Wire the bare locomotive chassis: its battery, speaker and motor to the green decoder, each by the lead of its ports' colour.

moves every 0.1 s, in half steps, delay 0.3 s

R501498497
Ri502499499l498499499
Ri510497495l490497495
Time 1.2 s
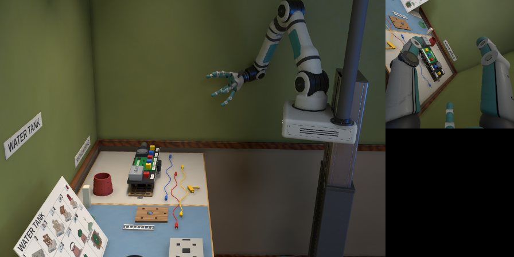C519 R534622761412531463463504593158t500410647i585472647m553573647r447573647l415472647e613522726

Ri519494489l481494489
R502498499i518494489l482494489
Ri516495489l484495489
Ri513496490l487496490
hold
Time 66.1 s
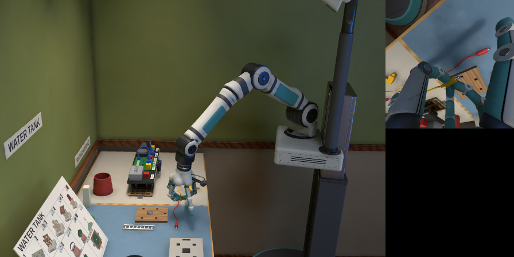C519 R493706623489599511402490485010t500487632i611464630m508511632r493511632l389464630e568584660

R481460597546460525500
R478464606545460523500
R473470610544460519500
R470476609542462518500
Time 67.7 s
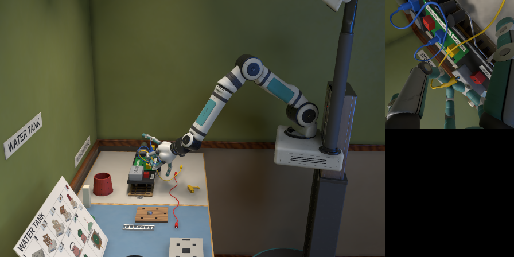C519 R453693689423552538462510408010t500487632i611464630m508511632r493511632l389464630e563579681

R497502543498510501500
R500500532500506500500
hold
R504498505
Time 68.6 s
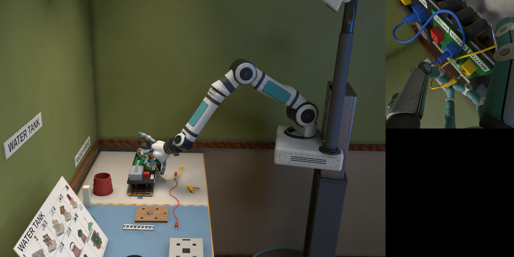C519 R448696702426551544455510411010t500487632i611464630m508511632r493511632l389464630e558584686

R499510504
R501508502
R501506502
R503504501
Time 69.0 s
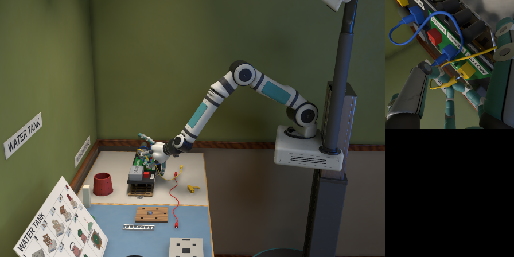C519 R448698702426551544454509412010t500487632i611464630m508511632r493511632l389464630e557586686

R503504501
hold
R503502501
R504500501
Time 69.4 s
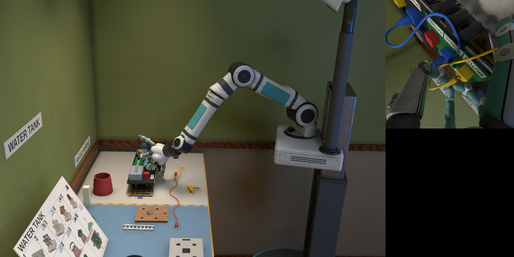C519 R447700702426551544454509412010t500487632i611464630m508511632r493511632l389464630e556587686

R506500500
R508498499
R510498497
R511498496502500499500
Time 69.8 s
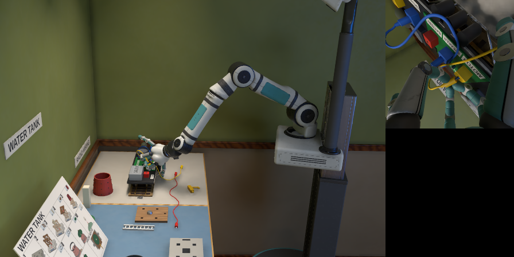C519 R448700702426551544454509412010t500487632i611464630m507511632r493511632l389464630e556588686

R513498496
R515498495
R515498495502500499500
R514498498
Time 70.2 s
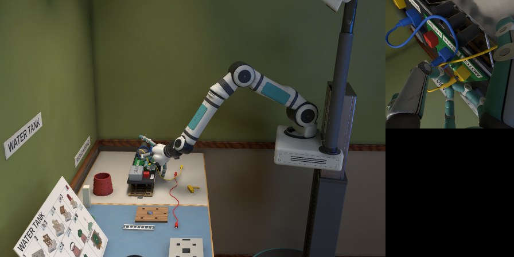C519 R449700702426551544454510412010t500487632i611464630m506512632r493510632l389464630e556587685

R512498498
hold
R503498503
R501500504
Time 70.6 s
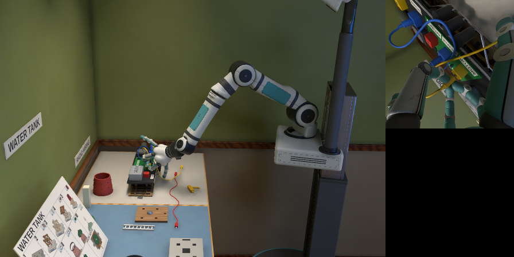C519 R451700701426551545454511412010t500487632i611464630m505512633r493510632l389464630e557586684

R499500504
hold
hold
hold
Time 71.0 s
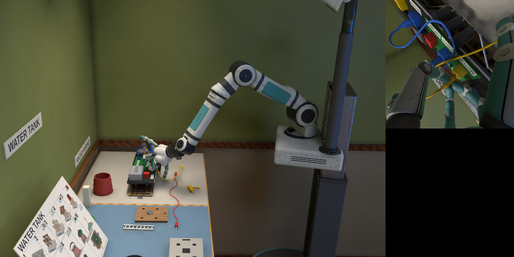C519 R451700700426551545454511412010t500487632i611464630m505512633r493510632l389464630e557586684

Rt500507495i501500500
Rt500515487i499501502m493486488r509488489l501501502
R503500501t500521480i496501504m490481482r512483482l504501504
R503502501i494502505l506502505
R501508502502500499500i494502505r511484484l506502505
R500512500i494502505l506502505
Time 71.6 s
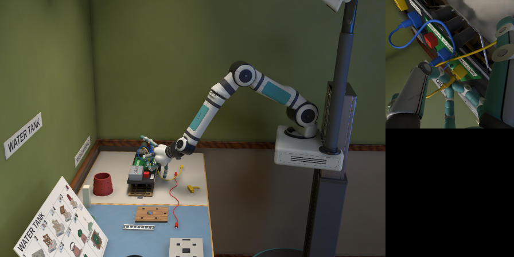C519 R451700701427551545454511412009t500487632i612464630m505512632r493510632l388464630e557586684

R502514499501500497500i494502505m492481483r512485484l506502504
R502514499501500497500t500521479i494502504l506502504
R504512499i494502504m493481483l506502504
R504512499502500499500i494502504l507502504
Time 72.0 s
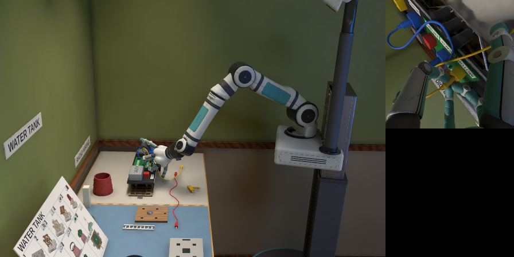C519 R451702701427551545454512412008t500487632i605466636m503512632r493509631l395466636e556587684

Ri493502504l507502504
Ri493502504l507502504
Ri494502503m494481484l505502503
Ri495502503l505502503
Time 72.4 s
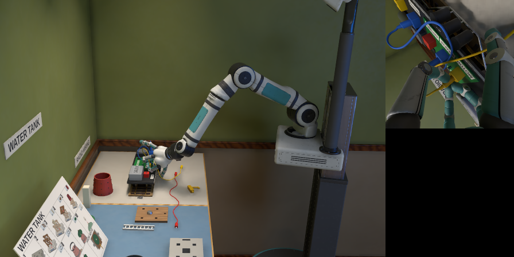C519 R451702701427550546454514412008t500487632i598468641m503512632r492508631l403468641e556588684

hold
Rm492481483
hold
R503506501
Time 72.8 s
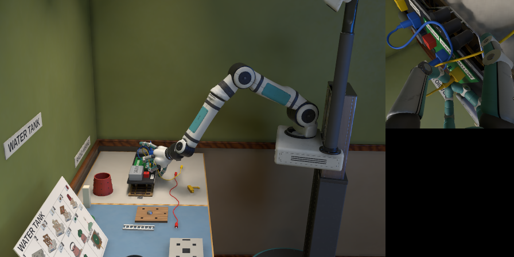C519 R451702701427550546454514412008t500487632i591470644m503512632r492508631l409471644e556589684

R503500501
R503496501
R501494502
hold
hold
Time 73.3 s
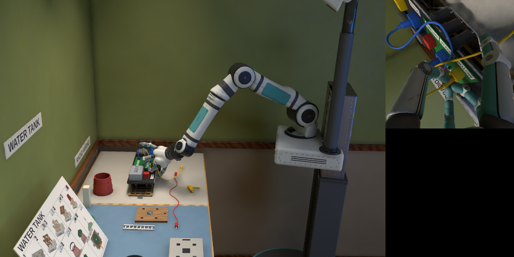C519 R451702701427551546454514412008t500487633i591471645m503512632r492508631l411471645e556588684

Rt500520481i501499499m492484484r511486485l498499499
Rt500510490i505498497m498492492r506494493l489496494
Rt500498498i512496492m505501499r498504500l481494488
Rt500493500i513496492m507505500r496507501l483494488
R503498501t500492501i513496491m507504501r495508502l488496491
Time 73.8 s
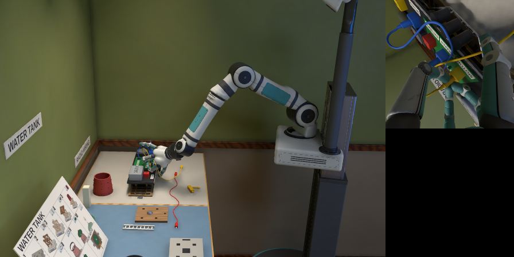C519 R451702701427551546454514412008t500487633i591471644m503512632r492509631l410471645e556588684

Rt500493502i511496492m506504502l491497493
Rt500497501i509497492r498502501
Rt500501500
Rt500501500i503499497m504501502
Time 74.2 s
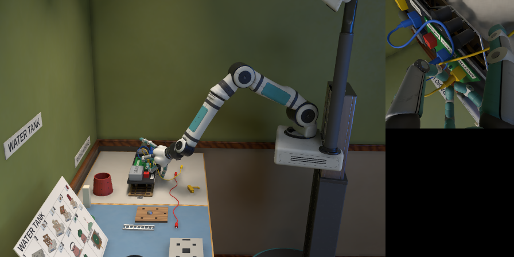C519 R450701701427551546454514412021t500481632i605466636m509515631r489515632l392465633e556588684

hold
R503498501
R504496501m505500502
R508492499
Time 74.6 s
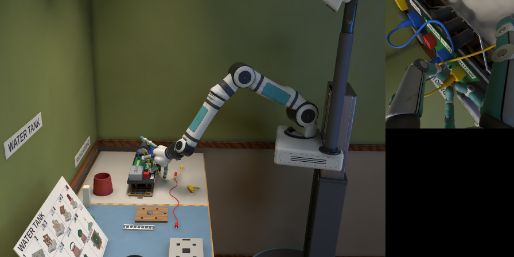C519 R450701701427551546454514412024t500480633i612464630m510516632r488516633l387463629e556588684

R513488496
R522476489
R534462481m499500500
R542454476
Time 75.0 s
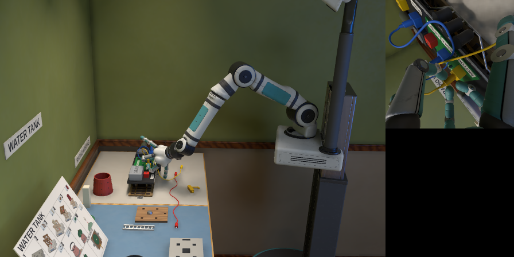C519 R451701700427551546454514412025t500480633i613463629m513516633r488516633l387463629e557587684

R546454474m498500500
R539462479m498500500
R529474484
R516484492
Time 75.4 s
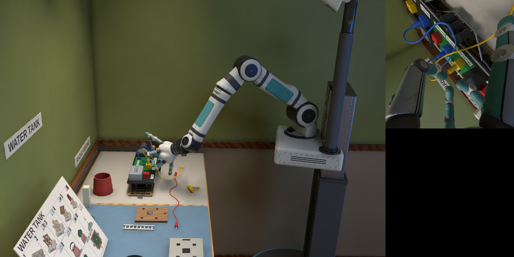C519 R458693696427551546454514412025t500480633i613463629m513516633r488516633l387463629e562580682

hold
hold
hold
R508492498499502498500
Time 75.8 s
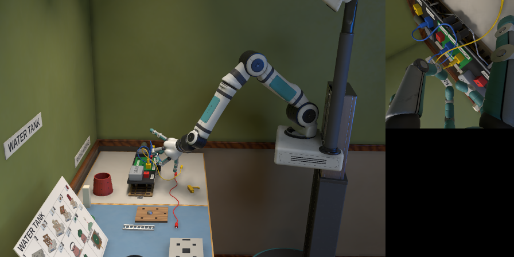C519 R463688693427551546454514412024t500480633i613463629m512516633r488516633l387463629e567574681

R515486495497504497500
R525480494496512493500
R533478504492520490500
R537488530488530483500
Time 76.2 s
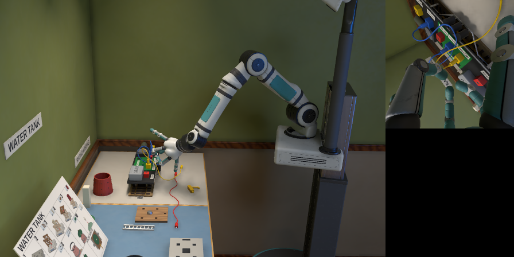C519 R464688692428552547453514413024t500480633i613463629m512516633r488516633l387463629e568574680

R540504558482540478500
R541516579477548476500
R539520588473550475500
R540520590467550475500
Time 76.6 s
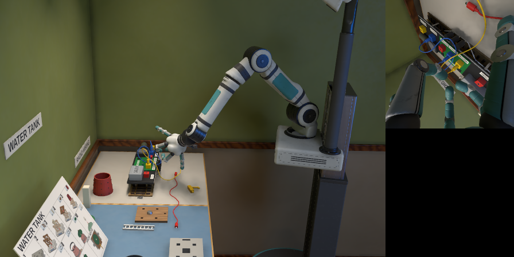C519 R471685696442561554440513421024t500480633i613463629m512516633r488516633l387463629e571570681

R539520588462550479500
R539520586458550482500
R539522586455548485500
R539522586455546490500
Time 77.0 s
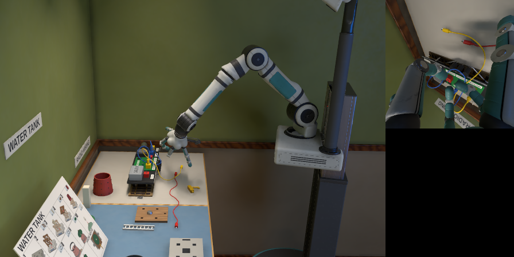C519 R480690714475581553418511444024t500480633i613463629m512516633r488516633l387463629e570569689

R538522584454546494500
R537530580453544499500
R535544575454540502500
R526556555468530504500
